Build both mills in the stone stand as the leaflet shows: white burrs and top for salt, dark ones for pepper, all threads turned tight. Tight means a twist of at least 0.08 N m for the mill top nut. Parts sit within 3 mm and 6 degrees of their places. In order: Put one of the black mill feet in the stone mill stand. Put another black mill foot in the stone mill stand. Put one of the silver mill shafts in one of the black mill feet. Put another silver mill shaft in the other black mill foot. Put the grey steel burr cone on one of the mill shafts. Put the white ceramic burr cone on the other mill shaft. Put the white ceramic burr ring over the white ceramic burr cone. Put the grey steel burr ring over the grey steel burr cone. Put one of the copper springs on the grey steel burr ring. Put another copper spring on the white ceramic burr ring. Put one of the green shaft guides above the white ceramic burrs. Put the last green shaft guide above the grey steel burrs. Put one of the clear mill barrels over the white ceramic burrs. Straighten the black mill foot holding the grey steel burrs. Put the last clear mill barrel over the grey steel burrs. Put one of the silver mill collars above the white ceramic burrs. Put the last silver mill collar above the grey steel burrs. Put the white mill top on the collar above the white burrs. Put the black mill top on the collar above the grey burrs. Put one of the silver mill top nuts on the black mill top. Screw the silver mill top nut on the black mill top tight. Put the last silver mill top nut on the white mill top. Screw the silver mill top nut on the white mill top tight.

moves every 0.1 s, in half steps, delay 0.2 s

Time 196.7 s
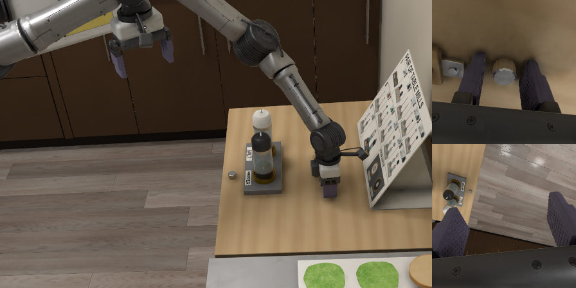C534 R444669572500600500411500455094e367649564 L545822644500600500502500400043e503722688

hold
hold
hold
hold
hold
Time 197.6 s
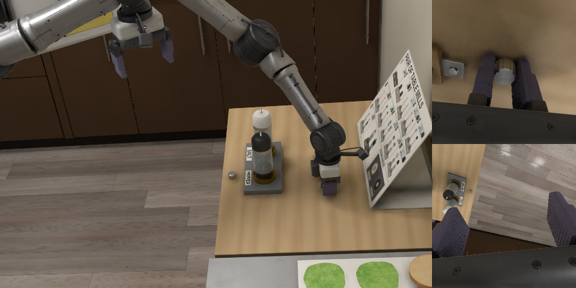C534 R444669572500600500411500455094e367649564 L545821644500600500502500400024e504721690

L472430460
L463432445500500500500
L463432440e520470498
L462436442
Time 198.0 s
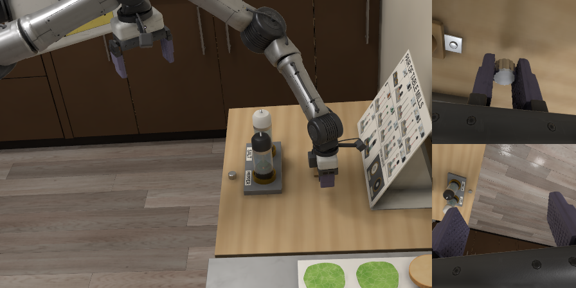C534 R444669572500600500411500455094e367649564 L541808638500600500502500400024e510714697

L463438445
L466448453
L476458466
L489476480
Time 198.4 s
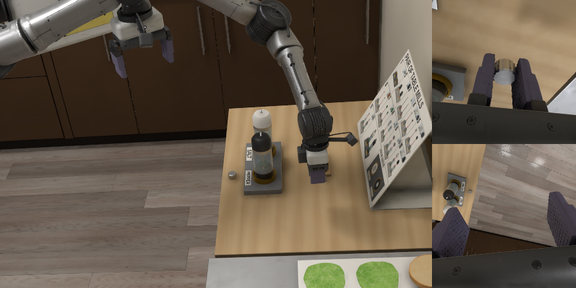C534 R444669572500600500411500455094e367649564 L534795626500600500502500400024e513710695

L496492494
hold
hold
B500500501
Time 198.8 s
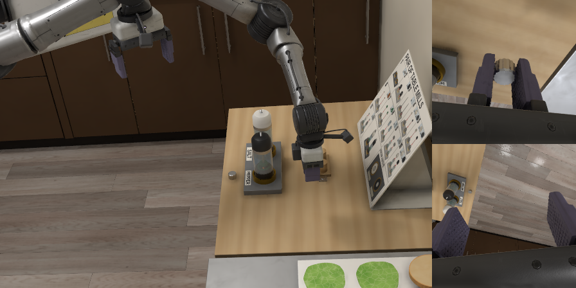C534 R444669572500600500411500455094e367649564 L531791623500600500502500400024e513709694

B500500507
B499501517
B498501529
B498501541
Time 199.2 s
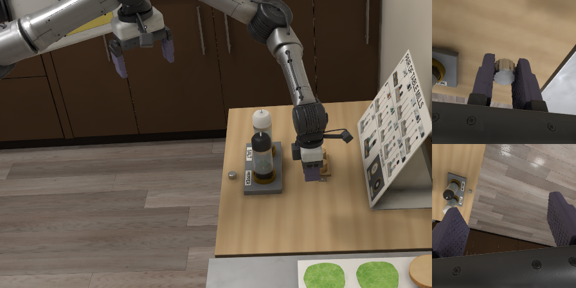C534 R445669572500600500411500454094e369649564 L532791625500600500503500400024e513709697

B498501551
B497502560
B496503568
B496503575
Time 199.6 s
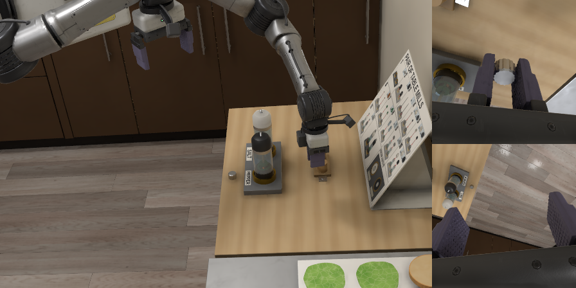C534 R458669582500600500417500444094e386649565 L538791645500600500515500401024e510709717

B497503580
B497504583
B497504583
B496504582
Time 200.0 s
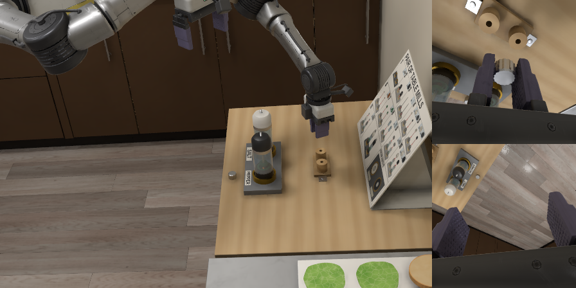C534 R479669604500600500431500427094e413649572 L544791683500600500536500407024e501709748

L498502499 B497504579
B498504575
B498504568
B498503561
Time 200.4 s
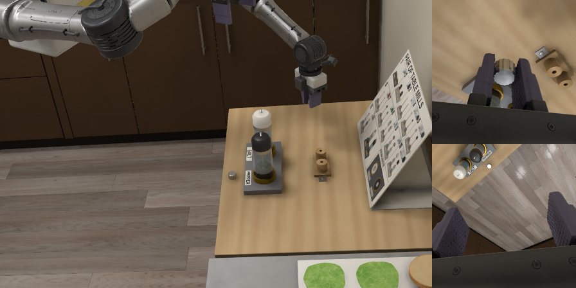C534 R496669632500600500450500413094e439649585 L540791723500600500557500417024e484709776

B500501552
B500500541
B500500530
B500500518
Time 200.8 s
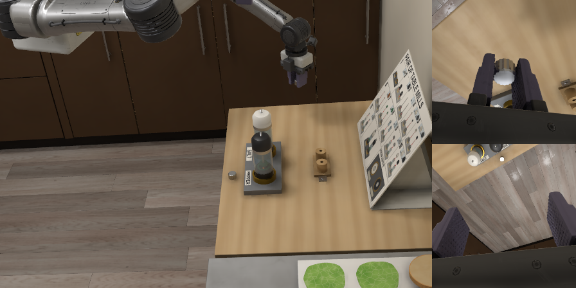C534 R504669654500600500465500406094e454649596 L533791751500600500570500428024e470709792

hold
hold
hold
hold
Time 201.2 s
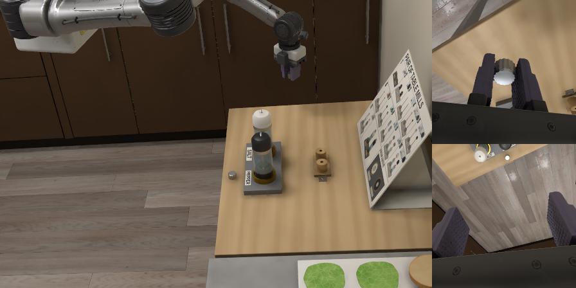C534 R506669659500600500469500405094e457649599 L530791758500600500573500431024e467709794

hold
hold
R495514487498520495486e490488478 L491490475500492500500
R490528472496542489500e476470455 L484478447500484500500
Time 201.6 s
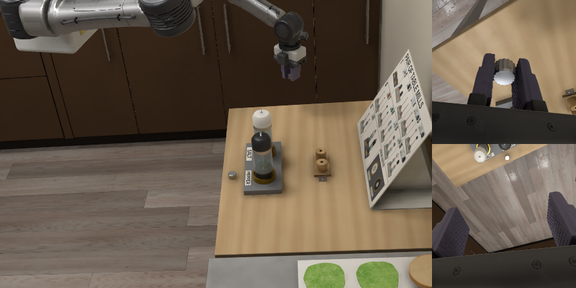C534 R506669659500600500469500405094e457649599 L530791757500600500573500431024e467709794

R485540454492562488500e471472446 L475470417500478500500
R482546446490572487500e472488449 L473466406500474500500
R480550446487578486500e476506455 L469464400500472500500
R478550445484578487500e481496468 L467466399500472500500
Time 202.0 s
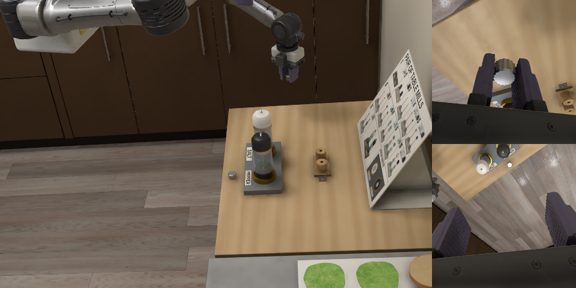C534 R503675653506600495441500420081e452645589 L527786746500600500580500440024e468710792

R477552447482578490500e482486475 L468468397500472500500
R477552447483578493500e486490481 L469470395499472502500
R476552448483578495500e491488490 L469474395499472502500
R474554450481578498500e494492493 L469476395500472500500
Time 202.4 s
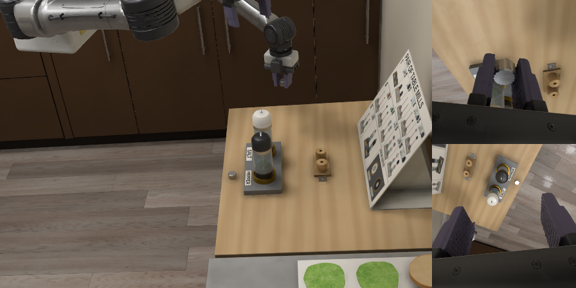C534 R499686641508598479407500463080e448644583 L520779725500600500591500458024e470714784

R471554451480578500500e498492499 L467480394500472500500
R470556454480578502500e499492502 L465482394500472500500
R471556457481578505500e503504503 L467486394500472500500
R472558460482578507500e505508504 L468488393500472500500
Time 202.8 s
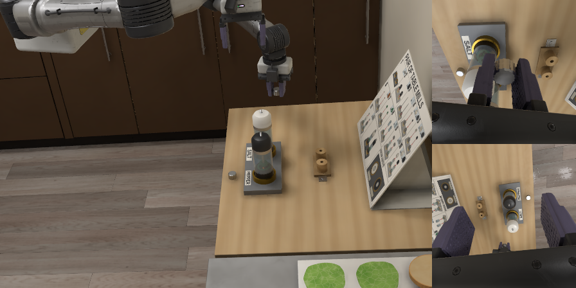C534 R494697631494594466402500518080e448642583 L514775703500600500597500477024e472719771

R470558463484578511500e507514505 L468490393500472500500
R470558468486578513500e504524500 L466492392500470500500
R471562472487578514500e501542492 L467496394500470500500
R470564474488578517500e497550486 L468498397498472499500
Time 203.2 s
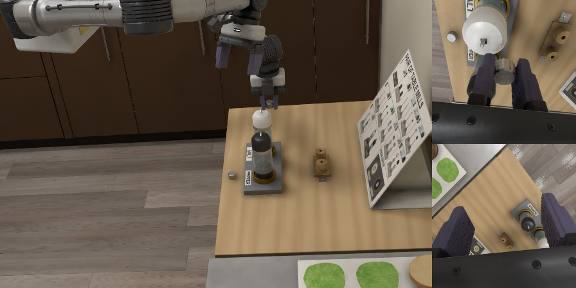C534 R488709623468588465426500568080e448645583 L507772681500600500600500497024e473724753

R470566478492578518500 L471502409498476499500
R473566486495578517500 L477502427500482500500
R474568495497576518500 L488502458500490500500
R476570500500578520500 L496500485
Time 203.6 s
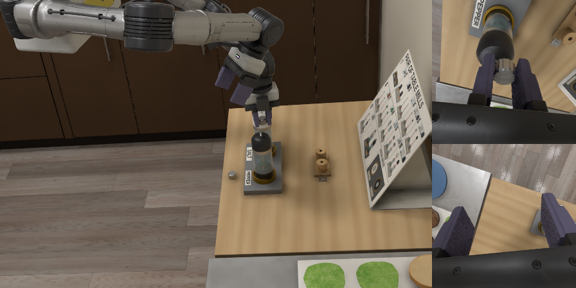C534 R482723618442580484474500596080e447656579 L501772661500600500599500516024e471726736

R477570508503578519500
R481570514505578518500
R485568524508576517500
R488566532511578516500
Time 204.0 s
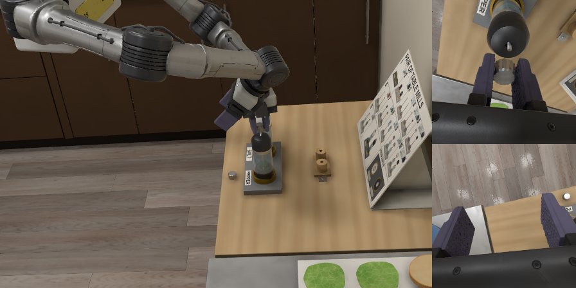C534 R477737619433571520529500596080e442670574 L500772658500600500598500519024e470726734

R492566540513578514500
R494562545514578513500
R499558552517578512500
R502554555518578508500
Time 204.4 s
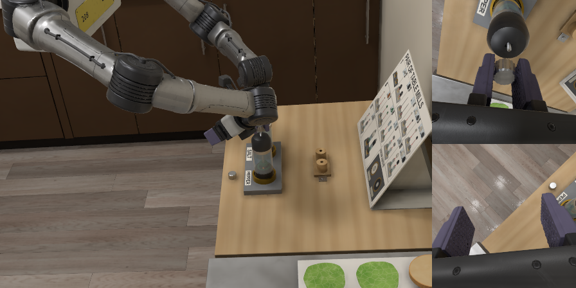C534 R474751625447561559575500567080e433683568 L500772657500600500598500519024e470726734

R504554556520578504500
R505554554519580502500
R508554551520580500500
R511552550519578497500
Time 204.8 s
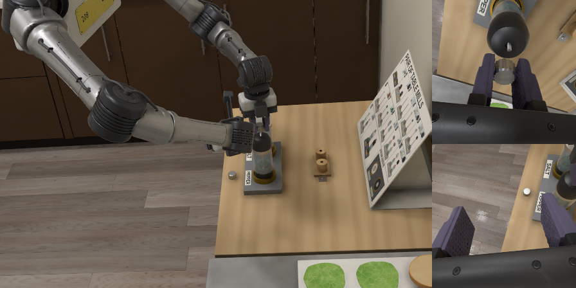C534 R475762636485549586599500517080e421696563 L500772657500600500598500519024e470726734

R515550552520578493500
R520548550517578490500
R522546544516574489500
R528540540514570488500
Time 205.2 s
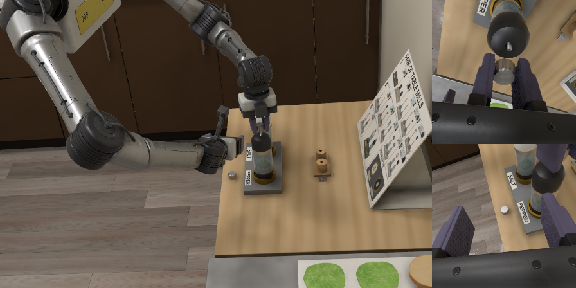C534 R478773647535537586593501462080e404715566 L500772657500600500598500519024e470726734

R535536535513568486500
R545532532509568484500
R555528528506564485500
R573524527505552489500
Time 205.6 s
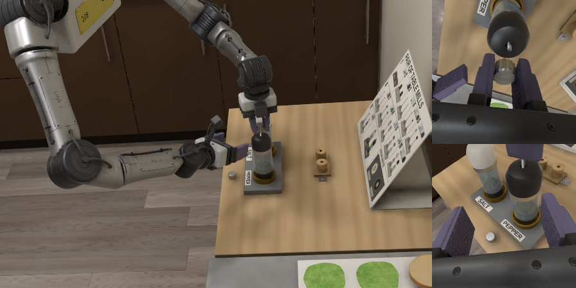C534 R484781654574525562564501423080e383741590 L500772657500600500598500519024e470726734

R582518527501536492500
R578510525501518494500
R559506521
R532502512498502499500
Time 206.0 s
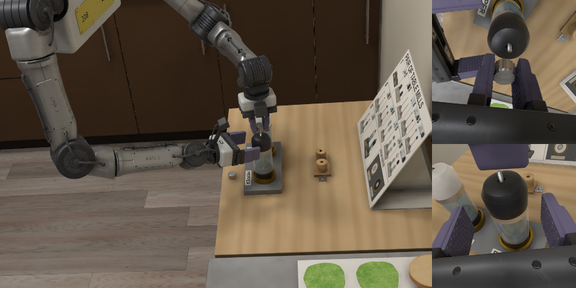C534 R498787660591518537537501407080e384750621 L500772658500600500598500519024e470726734

R511498505
hold
hold
hold
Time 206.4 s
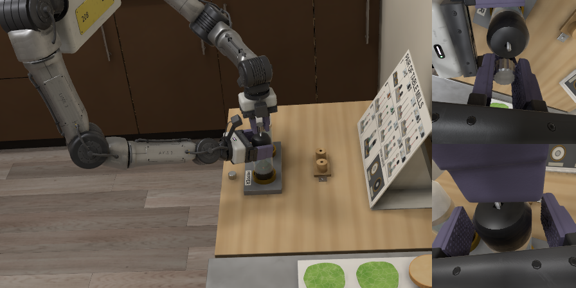C534 R503787662592518535536500407080e387750624 L500772658500600500598500519024e470726734

L502508512
R501500498 L505518519
L503524519
L501522507
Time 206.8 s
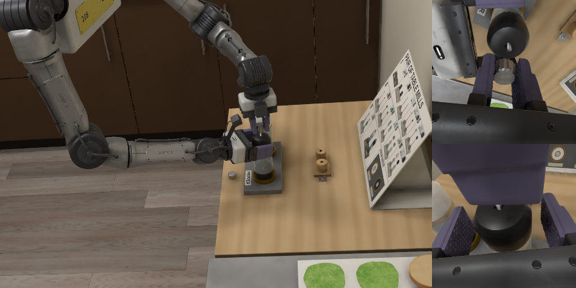C534 R503787662592518535536500407080e387750624 L500774659500600500598500519024e470726735

L500522500
L501520498
L498512499
hold
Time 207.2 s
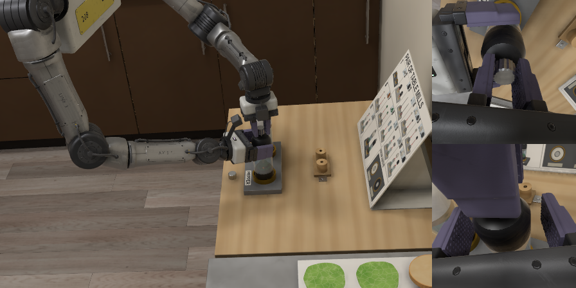C534 R503787662592518535536500407080e388750624 L501778660500600500598500519024e469727736

hold
hold
R500500500500500500465
hold
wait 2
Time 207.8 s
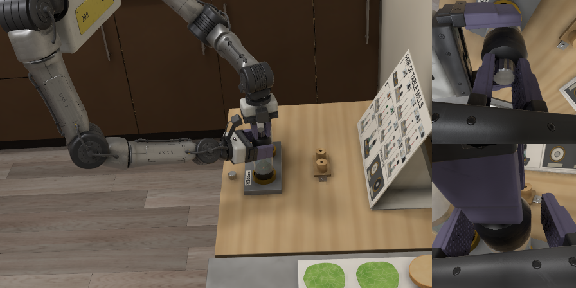C534 R504787662592518535536500407080e388750624 L501779660500600500598500519024e469727735

hold
hold
hold
hold
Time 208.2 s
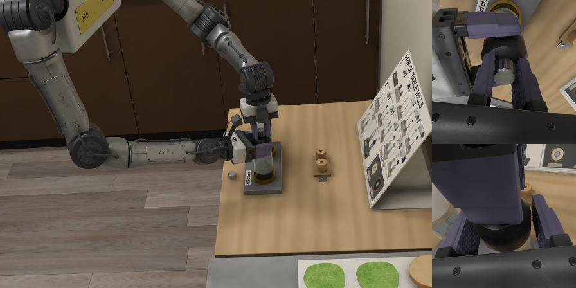C534 R504787662592518535536500407055e388750624 L501779660500600500598500519024e469727736

L500504500500522500500
L500504500500564500500
L499504502498596499500
L499504502498608499500
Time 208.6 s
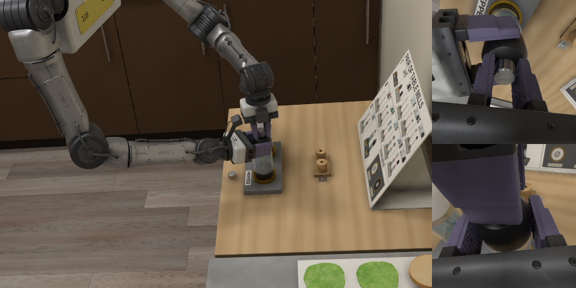C534 R504787662592518535536500407055e388750624 L501779660500600500600500508024e470726736

L499504502499610497500
L502504501501610498500
L502504501499610497500
L502504501499610497500
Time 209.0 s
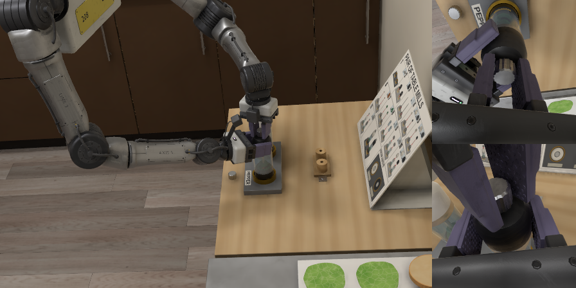C534 R504787662592518535536500407055e388750624 L500779660500600500578500438024e476721737

L502504501498610499500
L500504500498610499500
L500504500498610499500
L500504500499610497500
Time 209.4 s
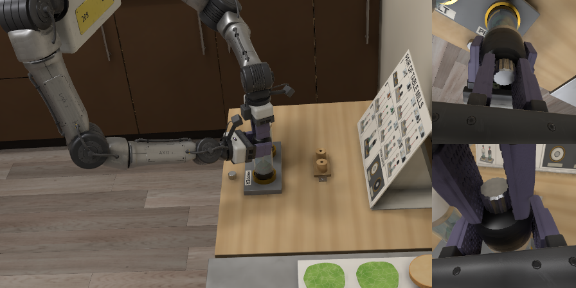C534 R504787662592518535536500407055e388750624 L501779660499600500513500401024e480715738

L501504498498610499500
L501504498500610500500
L501504498500586500500
L500504500501546498500
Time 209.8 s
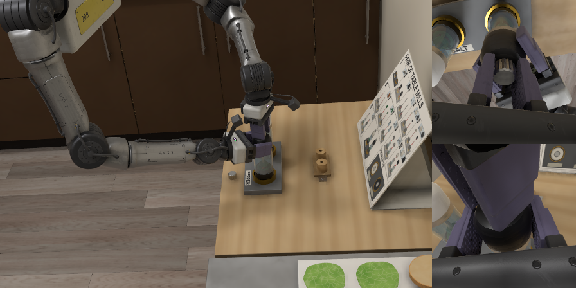C534 R504787662592518535536501407055e388750624 L501779660500600499440499420024e484710737

hold
hold
L500500500500500500500
hold
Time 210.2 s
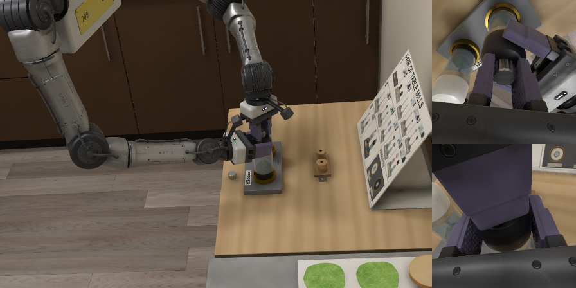C534 R504787662592517535536501407055e388750624 L501779660499600499420499441024e485709737

hold
hold
L500500500
hold
hold
hold
L500500500500500500510
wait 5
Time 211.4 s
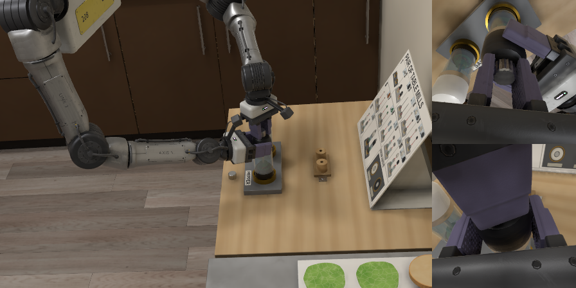C534 R504787662592518535536500407055e388750624 L501779661499600499420499440030e485709738

hold
L500502500500492500500
L500504500501476498500
L500504500501448498500
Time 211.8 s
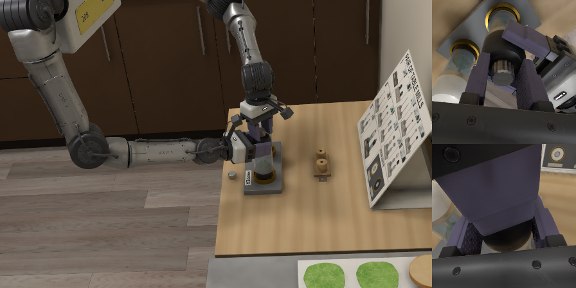C534 R504787662592518535536500407055e388750624 L501779661499600499420499440034e484709738

L500502500500416500500
L502500501500396500500
L499500502500392500500
L500500500500390500500
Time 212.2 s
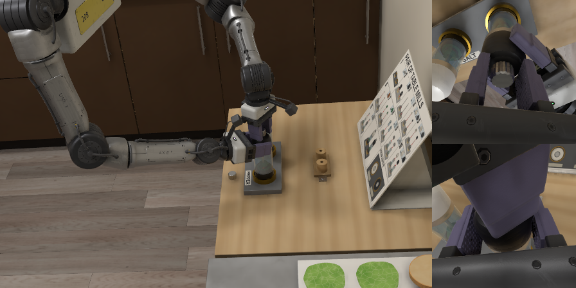C534 R504787662592518535536500407055e388750624 L501779661500600499453499412034e482713738

L500500500500390500500
L500500500500390500500
L498500499500390500500
L498502499499390502500
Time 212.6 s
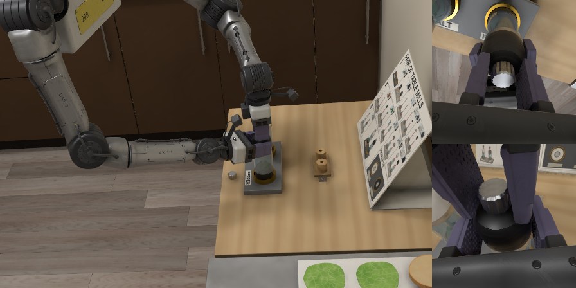C534 R504787662592518535536500407055e388750624 L501779661500600499529499404034e478718738

L500502500499390502500
L500500500500390500500
L500500500502390501500
L498500499502390501500
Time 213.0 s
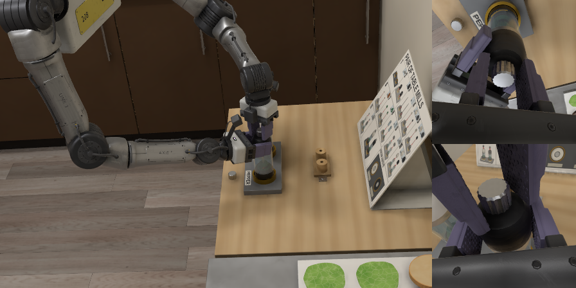C534 R504787662592518535536500407055e388750624 L501779661500600499588500452034e472724737

L500500500500390500500
L500500500500392500500e473522491
L500500500500390500500
L500500500500390500500
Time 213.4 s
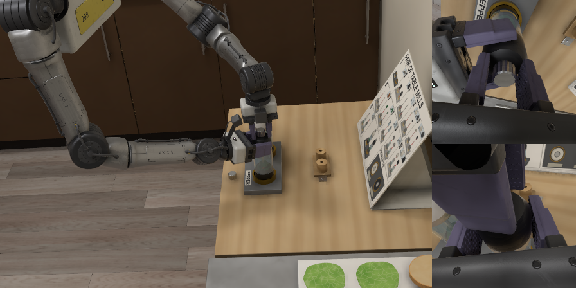C534 R504787662592518535536500407055e388750624 L501779661500600499596500528034e466730735

L500502500500390500500
L501502498500390500500
L500500500502390501500
L500500500502390501500
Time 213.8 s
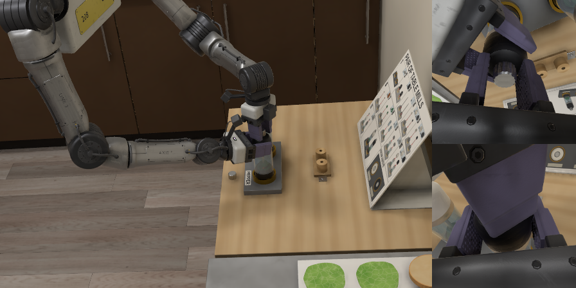C534 R504787662592518535536500407055e388750624 L501779661500600499548501588034e459734731

L500500500500392500500
L500500500500392500500
L498500499500390500500e462514471
L498500499500390500500
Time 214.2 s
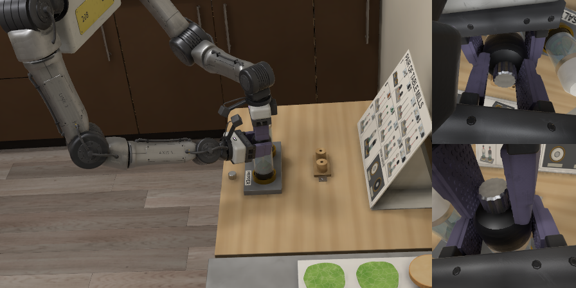C534 R504787662592518535536500407055e388750624 L501779661500600499473501596034e451739725

L500500500501392498500
L500500500502390501500
L501500498500390500500
L500500500500390500500e464502463
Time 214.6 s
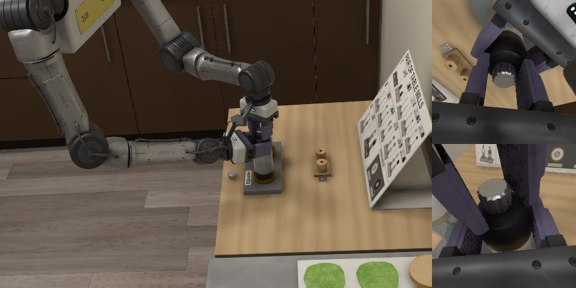C534 R504787662592518535536500407055e388750624 L501779661500600499413500549034e443741718

L498500499500392500500e479500478
L500500500502418501500
L500500500501460498500
L500500500
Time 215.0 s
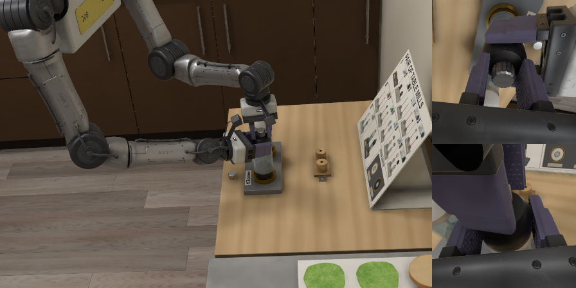C534 R504787662592518535536500407055e388750624 L501779661500600499403499475034e438741712

L500500500500500500500
hold
hold
L500500500500500500466
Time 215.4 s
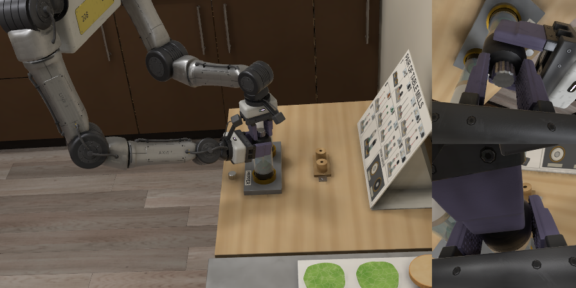C534 R504787662592518535536500407055e388750624 L501779661500600499406500466034e437741712

hold
hold
hold
hold
hold
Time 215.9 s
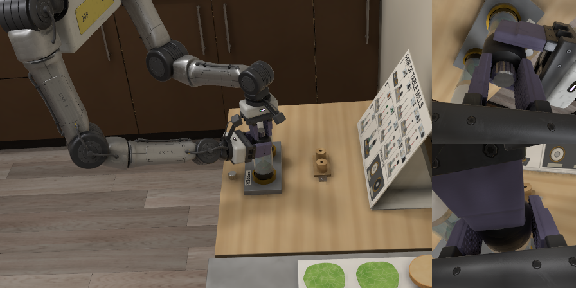C534 R504787662592518535536500407055e388750624 L501779661500600499406500466025e437741712

hold
L500500500500528500500e514502517
L500500500500572500500
L500500500500602500500
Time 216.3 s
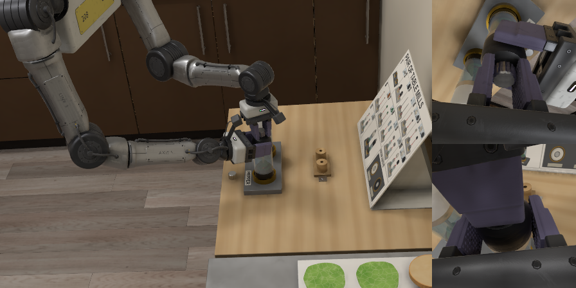C534 R503787662592518535536500407055e388750624 L501779660500600499404500472024e438741713

L500500500501612498500
L500500500501612498500e543494542
L502500501498612499500
L502500501498612499500
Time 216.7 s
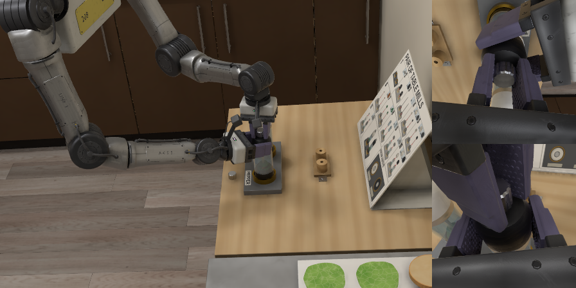C534 R503787662592517535536500407055e387750624 L500779661500600500411500545024e446740721

L501500498498612499500
L501500498499612497500
L501500498499612497500e543478532
L501500498498612499500
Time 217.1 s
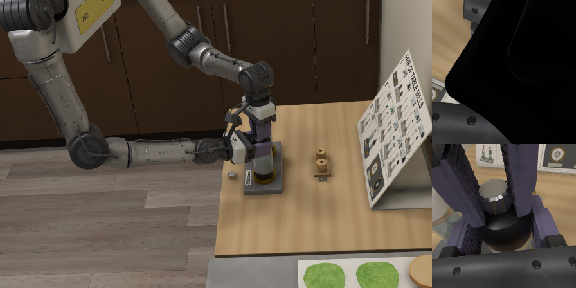C534 R504787662592518535536500407055e388750624 L501779661500600500470500595024e454737728

L501500498498612499500
L501500498498612499500
L500500500498614499500
L501500498500614500500
